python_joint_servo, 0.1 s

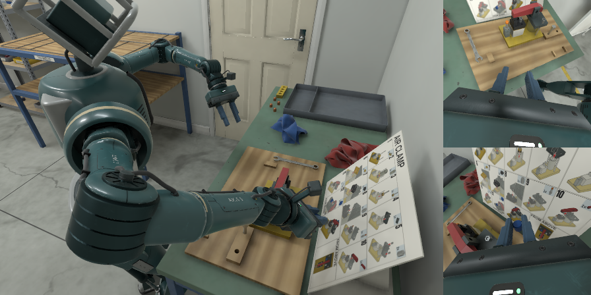R joints 1 111 -30 119 16 -15 -87, 472 -440 1012, 81 4 -59, 3 -100 -3, 19. L joints 89 43 -91 112 -79 46 -16, 437 6 1047, 11 -70 -71, -99 -16 1, 36. Torso joints 427. Base. Camera 112 -753 1542, 28 75 -60, 93 -37 -3
right.servo_j([0.017, 1.933, -0.524, 2.083, 0.278, -0.264, -1.518])
right.gripper.move(0.019)
left.servo_j([1.560, 0.745, -1.581, 1.959, -1.382, 0.796, -0.283])
left.gripper.move(0.036)
torso.move(0.427)
base.move(0.000, 0.000, 0.000)

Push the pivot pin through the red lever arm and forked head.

right.servo_j([-0.232, 2.078, -0.233, 2.062, 0.532, -0.405, -1.497])
right.gripper.move(0.000)
left.servo_j([1.598, 0.608, -1.634, 1.962, -1.480, 0.725, -0.122])
torso.move(0.428)
